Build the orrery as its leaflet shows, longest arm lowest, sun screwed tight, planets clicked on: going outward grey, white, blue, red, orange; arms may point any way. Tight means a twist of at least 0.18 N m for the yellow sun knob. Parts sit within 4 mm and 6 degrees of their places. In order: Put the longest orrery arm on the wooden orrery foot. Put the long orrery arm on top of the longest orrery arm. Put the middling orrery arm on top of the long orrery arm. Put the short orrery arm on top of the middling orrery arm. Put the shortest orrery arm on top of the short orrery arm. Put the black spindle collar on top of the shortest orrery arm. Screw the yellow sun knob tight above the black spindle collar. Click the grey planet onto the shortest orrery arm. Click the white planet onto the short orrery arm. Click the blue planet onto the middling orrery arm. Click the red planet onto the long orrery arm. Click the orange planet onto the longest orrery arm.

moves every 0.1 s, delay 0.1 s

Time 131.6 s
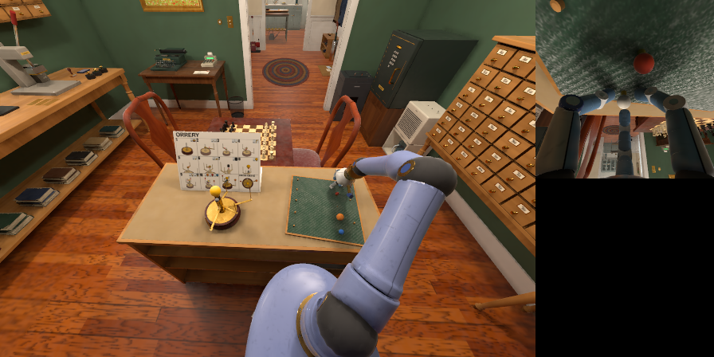C547 R591678407496589545410477538032t500476646i521512647m480512646e583571315

Rt500504500i496498500m504498500
hold
R500500500i496498500m504498500
Rt500504500i496497500m504498500
Rt500504500i496497500m504498500
Ri496497500m504498500
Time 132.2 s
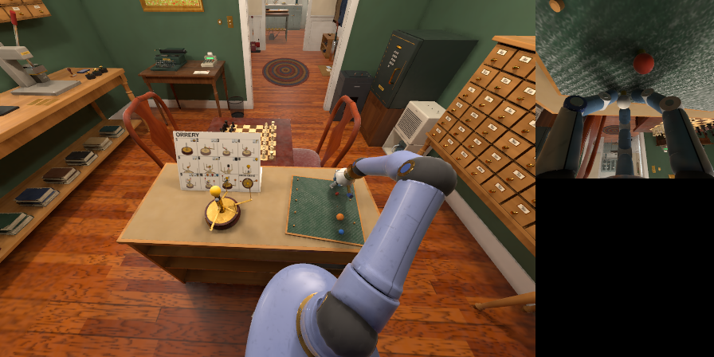C547 R591679407496589545410477538022t500481646i516509647m484509647e583571315

Rt500504500i495498500m504497500
Rt500499500i495498500m500499500
Rt500503498i495497497m505497497
Rt500509495i488493492m513493492
Rt500514493i484490489m519490489
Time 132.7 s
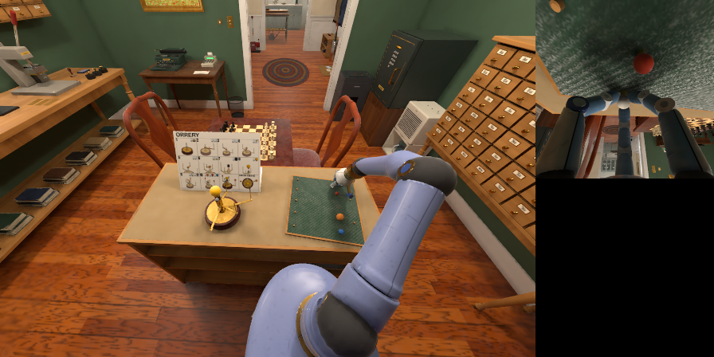C547 R591678407496589545410477538016t500482646i513507647m486507647e583571315

Rt500511495i487493492m514493492
R500494500
R500485500
R497472499500499500500
R491459498499497500500
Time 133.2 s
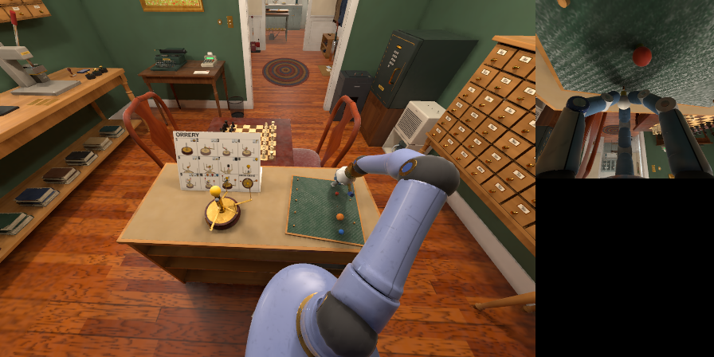C547 R591675407496589545410477538014t500484646i512507646m487507646e582570314

R480456496498494499500t500511495i486492492m514492492e483474487
R466463493498491499500t500513495i485491491m516491491
R452474490497488499500t500514493i483490489m518490489
R444481488497485499500t500515493i482490488m519489488
R440485488497483499500
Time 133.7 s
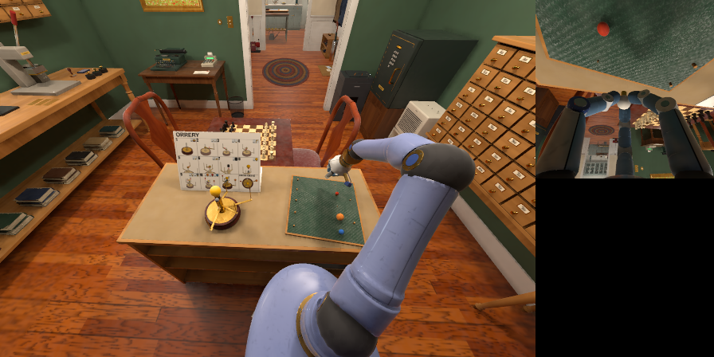C547 R574656403491591541405480524014t500484646i512507646m487507646e574558308

R438486488497483499500
R438486487497483499500
R438486487497483500500
R438486487497482500500
R438487488498482501500
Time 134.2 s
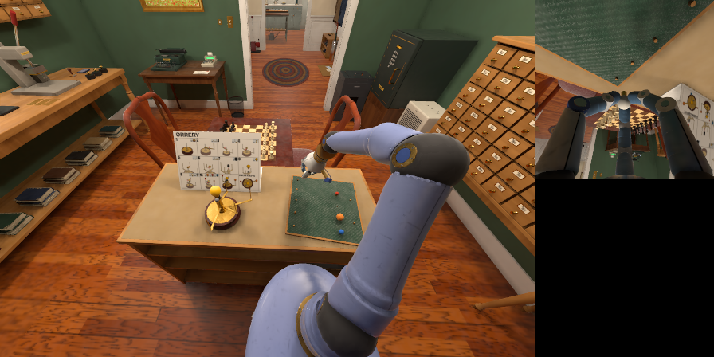C547 R542649397482593533402482496014t500484646i512507646m487507646e564551305

R438486487499483501500
R438486487499483501500
R438486487499483501500
R439487488500483502500
R439486488500483503500
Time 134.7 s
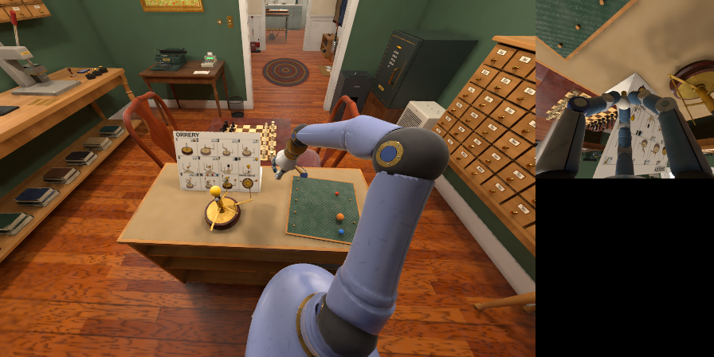C547 R509642390472593524408481466014t500484646i512507646m487507646e556549306

R439486487501483503500
R439486487501483503500
R439486488501483503500
R440486488501484503500
R442487488502485503500
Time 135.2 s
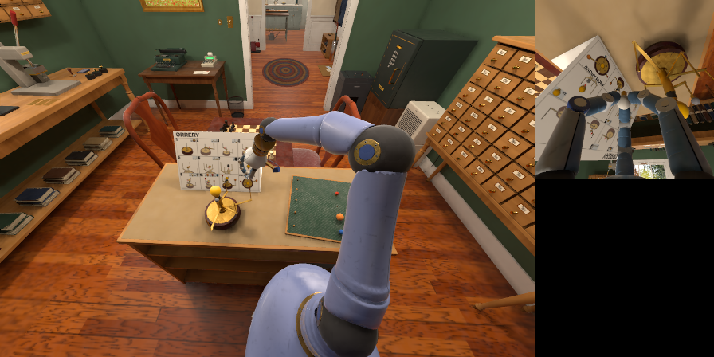C547 R476634383462591515423478440014t500484646i512507646m487507646e548551311

R450490490502486504500
R460496492502489503500
R474504495501493503500
R485512497501496502500
R494514499
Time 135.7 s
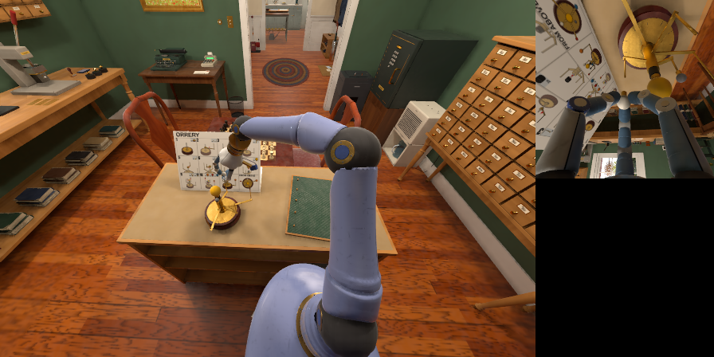C547 R455633379456589509437477426014t500484646i512507646m487507646e539555317

hold
hold
hold
hold
hold
hold
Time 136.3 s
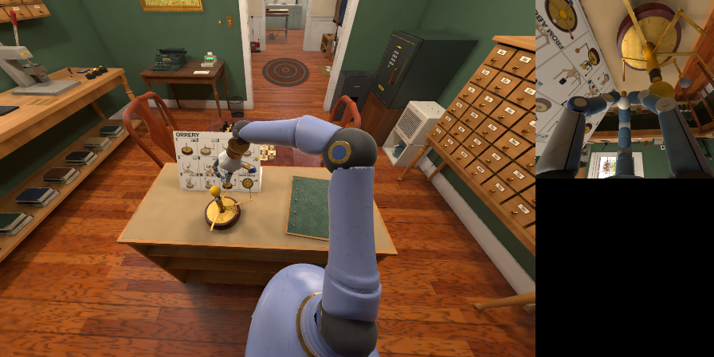C547 R454636378455589510438477425014t500484646i512507646m487507646e539557318

hold
R502500506
R503500512
R504500518
R505499521
R505500520
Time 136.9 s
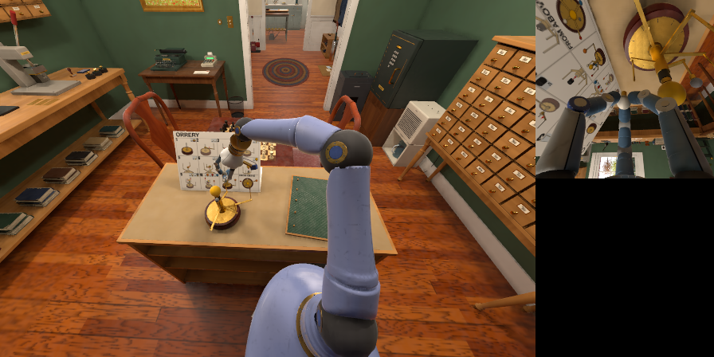C547 R455636384455589509438477425014t500484646i512507646m487507646e539559321

R504500516
R502500508
Rt500515492i483489489m518489489
hold
hold
hold
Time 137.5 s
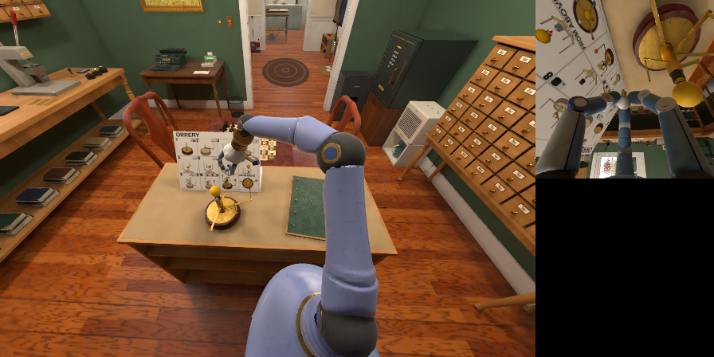C547 R456636389455589509438477425014t500484646i512506646m487507646e538563324

hold
hold
R498500492
R496500483
R495499476
R495500475t500513493i486491491m515490491
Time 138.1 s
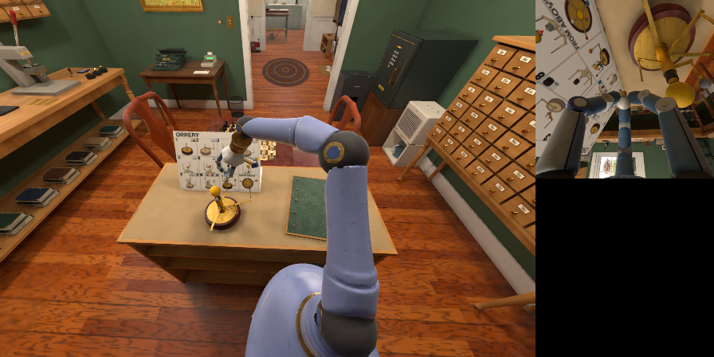C547 R456636386455589510438477425014t500484646i512506646m487507646e538561322

R496506482500500498500t500510495i489493493m512492493
R498511491499500496500
R499512497
R500511499
R501508500
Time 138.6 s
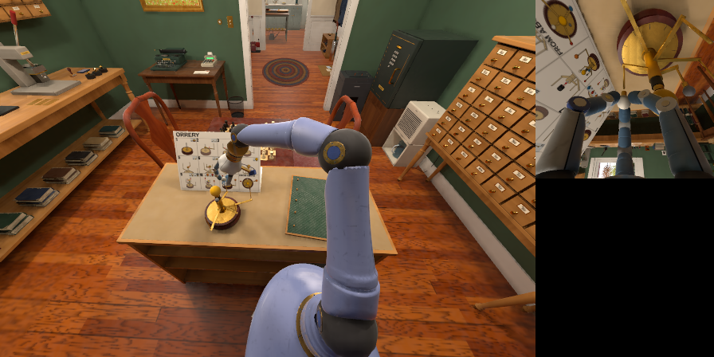C547 R454640378458590509437479425014t500484646i513507646m487507646e537558319

R500506500
R500503500
hold
hold
R500502500
R500504500
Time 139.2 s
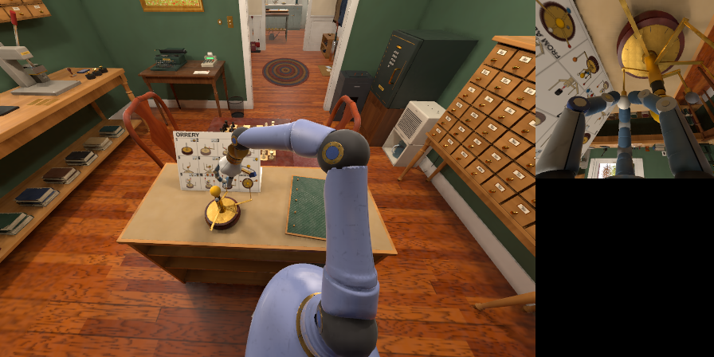C547 R454642378458590509437479425014t500484646i513507646m487507646e537558320

R500504500
Rt500512494i487492493m513491493
Rt500513493i485491492m515490491
Rt500515492i484490490m517489489
Ri483489489m518488489
hold
hold
R500500500
R500499500
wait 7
Rt500508496i491495495m509494495
Rt500500499i499500500m501500500
Rt500499500i501500500m499500500
Rt500499500i501501500m499501500
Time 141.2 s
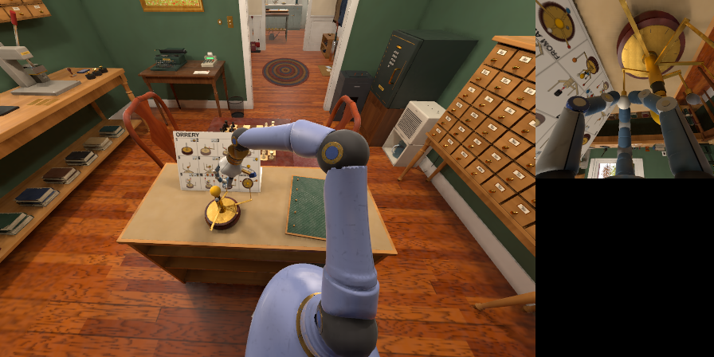C547 R454643378458590509437479425017t500482646i514507646m486508646e537559320

Rt500498500i502501500m498501500
Rt500498500m498501500
Rt500494500i507504500m493504500
Ri506504500m494503500
hold
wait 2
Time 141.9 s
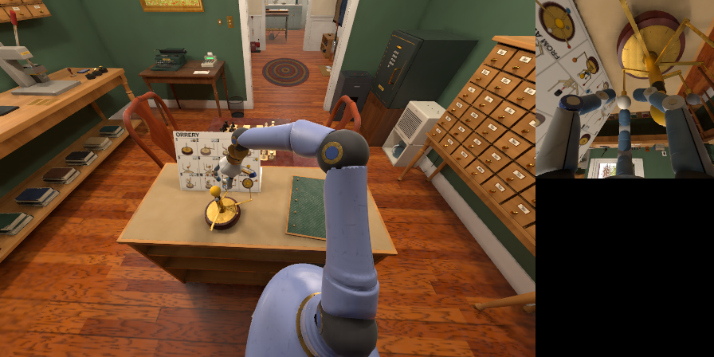C547 R454643378458590509437479425031t500476646i520511646m480512646e537559320

Rt500500501
R500494499
R501485499
R505475498
R512467496500502499500
R523472491500504500500
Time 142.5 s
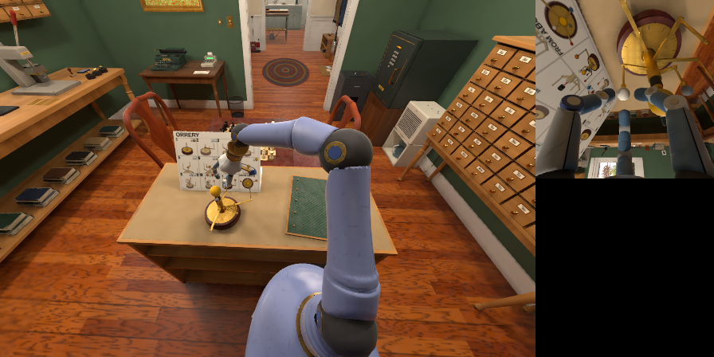C547 R455637378458590509437479425032t500476647i521512646m479512646e538557318

R536485485501506500500
R548501481501508500500
R554511478501509500500
R557516477500510500500
R559518477500510500500
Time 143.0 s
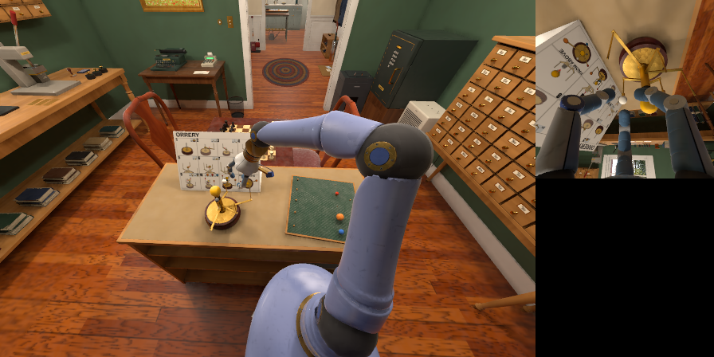C547 R474631371459590516429480433032t500476647i521512646m479512646e548545302

R559518477501510500500
R559517477501510501500
R559517476500510501500
R558517477500510501500
R558518477501510501500
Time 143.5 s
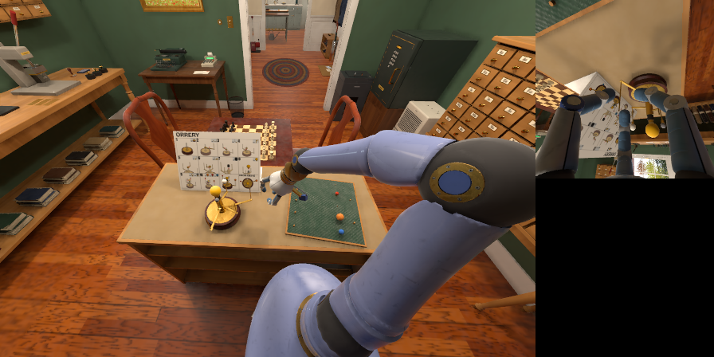C547 R505640359461589526418480447032t500476647i521512646m479512646e558538282

R558517476501510502500
R558516476501510502500
R558516477501509502500
R558516478501510502500
R558516478501510502500e526511471
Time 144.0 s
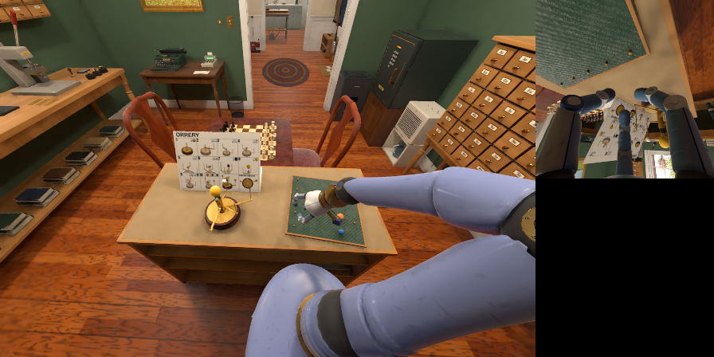C547 R536649347463586535411478461032t500476647i521512646m479512646e573540266

R558516478501510502500e524513470
R558516478501510502500e524516469
R558516479501510503500e523518469
R557515480502509503500e521519471
R551516482501508502500e519519476
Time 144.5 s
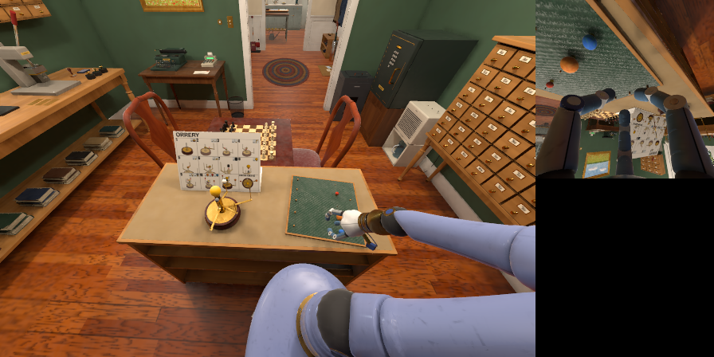C547 R566657335466583544406473477032t500476647i521512646m479512646e587548249

R541516487501507502500e516517484
R526517495500505501500e515514495
R511517503500503500500
R502514506
hold
